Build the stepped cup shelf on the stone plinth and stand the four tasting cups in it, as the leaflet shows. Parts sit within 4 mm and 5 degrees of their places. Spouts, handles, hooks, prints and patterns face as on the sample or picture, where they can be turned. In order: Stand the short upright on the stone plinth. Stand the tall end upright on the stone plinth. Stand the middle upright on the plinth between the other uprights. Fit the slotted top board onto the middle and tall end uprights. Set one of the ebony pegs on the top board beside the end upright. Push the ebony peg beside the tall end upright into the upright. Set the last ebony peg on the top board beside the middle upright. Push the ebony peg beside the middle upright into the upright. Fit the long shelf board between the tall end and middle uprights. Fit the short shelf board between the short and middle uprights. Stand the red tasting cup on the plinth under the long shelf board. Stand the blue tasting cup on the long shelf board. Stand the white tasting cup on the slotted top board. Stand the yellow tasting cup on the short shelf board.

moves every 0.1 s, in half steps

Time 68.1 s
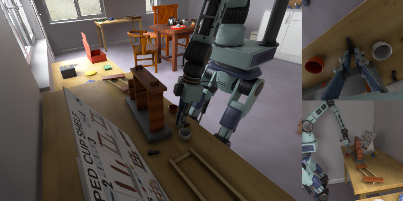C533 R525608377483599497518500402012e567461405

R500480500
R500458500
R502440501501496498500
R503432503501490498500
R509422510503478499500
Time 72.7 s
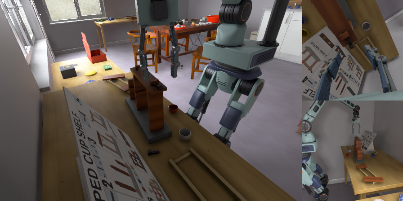C533 R505543357502599485599500511068e555447433

R495466511504574502500
R497476512502578501500
R497486512499576502500
R495500511499576502500
R495512511497578503500
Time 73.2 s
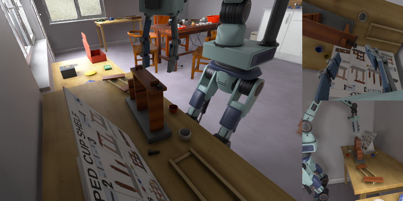C533 R504539360490599488581501442068e565443432

R497524512495574502500
R497530512494570504500
R496536509494558504500
R498538504495542502500
R498536504497524501500
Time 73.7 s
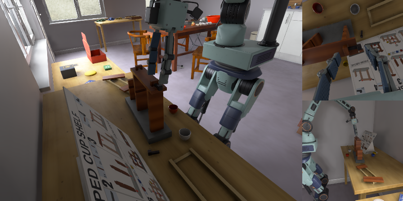C533 R503548363482598490540498409068e569442429

R501528503
R500516500
hold
R500500500
hold
R502500501500500500470
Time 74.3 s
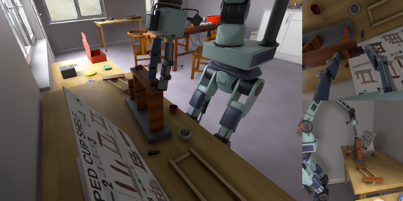C533 R503551363482598490539498408068e569443428

hold
hold
hold
hold
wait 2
R499502502502500501500
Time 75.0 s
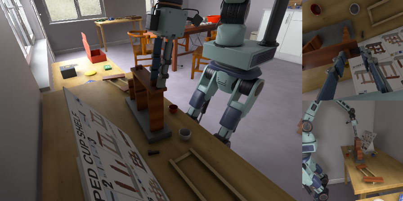C533 R503551363482598490539498408040e569443428

R499502502504500502500
R499502502504500502500
hold
hold
R497502507502500501476
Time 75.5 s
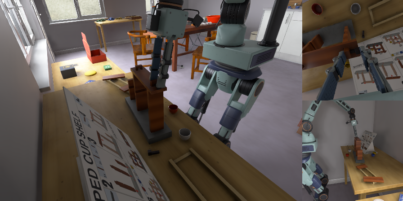C533 R503551363481598491540500408040e569443428

R495502511
R495502511
R498500504
hold
hold
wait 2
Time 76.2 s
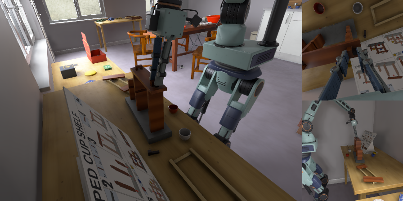C533 R502551365480598492540500408025e569443428

R500500500500500500513
hold
hold
hold
hold
hold
